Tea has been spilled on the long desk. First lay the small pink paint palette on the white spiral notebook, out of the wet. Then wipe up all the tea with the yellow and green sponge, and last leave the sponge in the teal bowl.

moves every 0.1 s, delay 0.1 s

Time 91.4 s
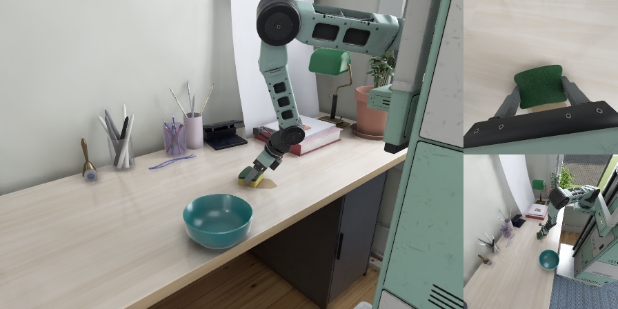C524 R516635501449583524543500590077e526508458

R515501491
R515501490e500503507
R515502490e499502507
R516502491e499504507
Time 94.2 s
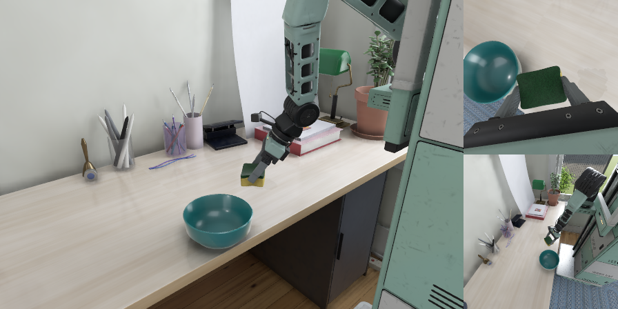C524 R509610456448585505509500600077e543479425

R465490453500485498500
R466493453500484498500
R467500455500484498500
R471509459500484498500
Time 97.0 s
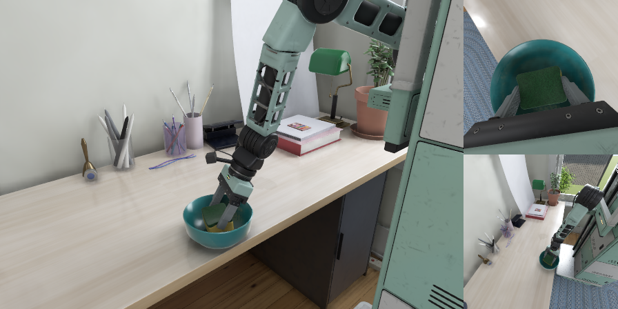C524 R488628428454588486470500595077e537497419

R499516499
R500510499
hold
R500502499
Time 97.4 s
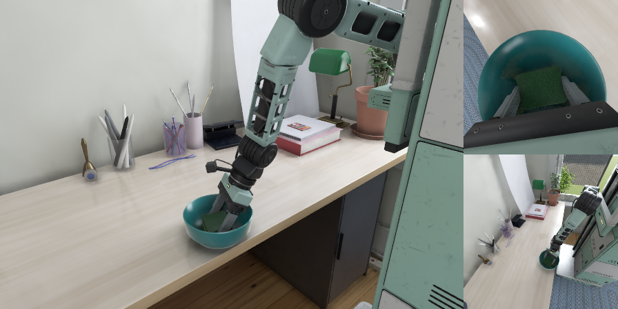C524 R488632428454588486470500595077e537501419

hold
hold
Re495495515
Re493494520
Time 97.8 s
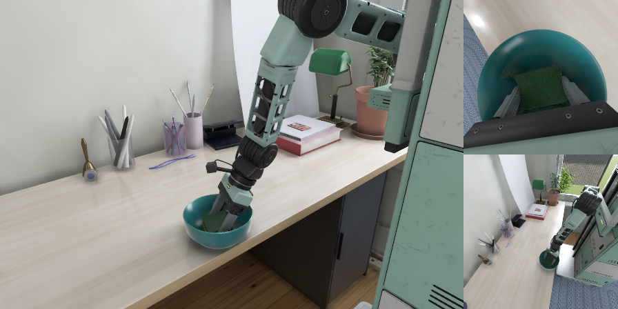C524 R488633428454588486470500595077e537501419

Re492493523
R500501499500499500526
hold
R500501498500500500500
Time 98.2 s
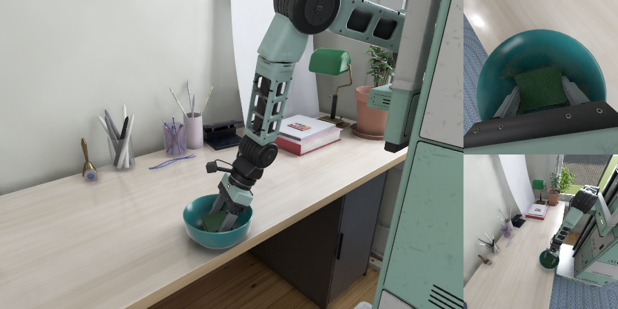C524 R488633428454588485470500595077e535500423

hold
hold
hold
R500497499
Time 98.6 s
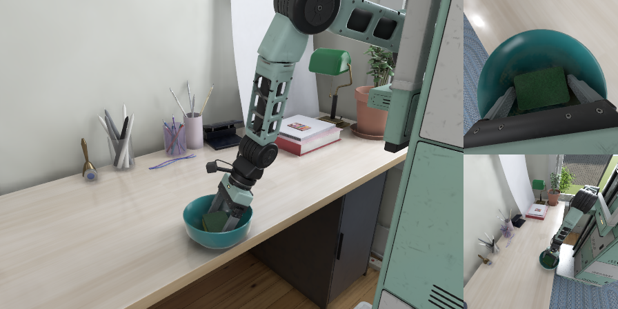C524 R488633428454588486470500595103e535500423

R502487500
R504474500e505469516
R507462501500500501500
R511455502499500502500
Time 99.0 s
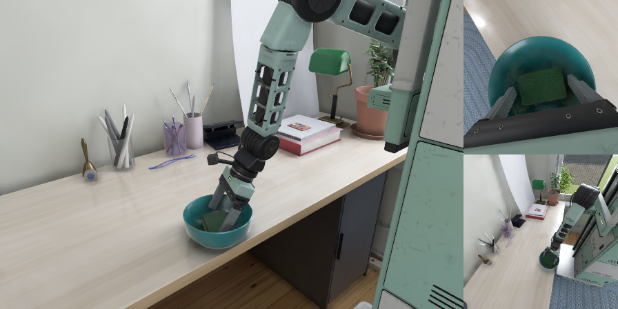C524 R489625428454587485470500595103e536495424

R516453504499500504500
R517459504499500505500
R515468503499500505500
R510480502499500504500
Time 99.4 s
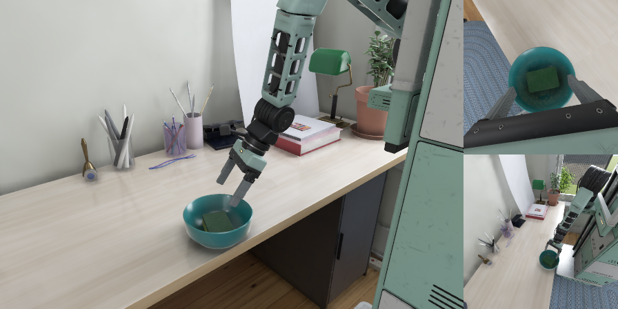C524 R495607430449584484470500595103e544478425

R504492500
hold
hold
hold
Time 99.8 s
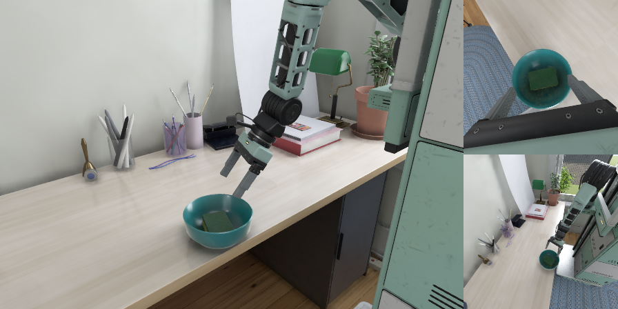C524 R497603431446583483470500595103e547474425

R500501499
hold
hold
hold
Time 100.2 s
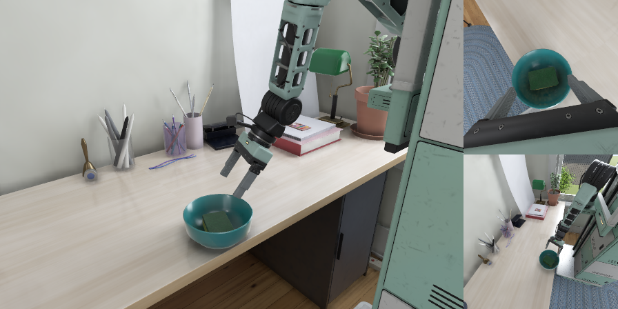C524 R497603431446583483470500595103e547474425

hold
hold
hold
hold
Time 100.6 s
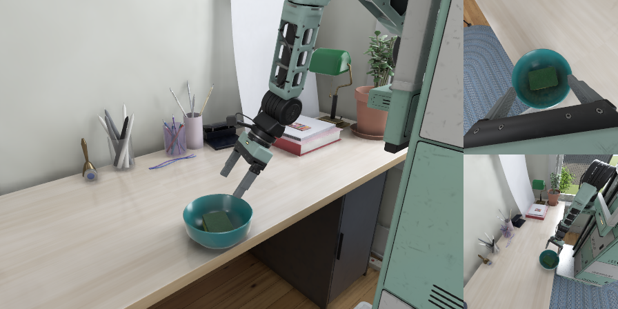C524 R497603431446583483470500595103e547474425

hold
hold
hold
hold
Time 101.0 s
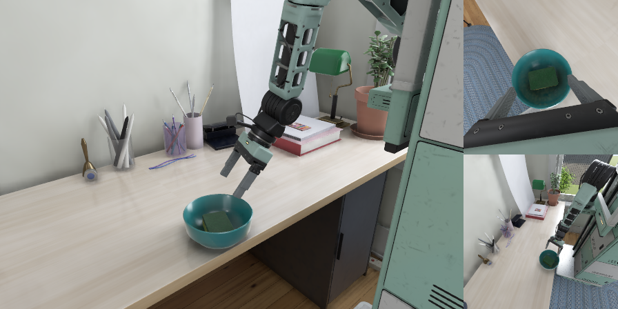C524 R497603431446583483470500595103e547474425

done
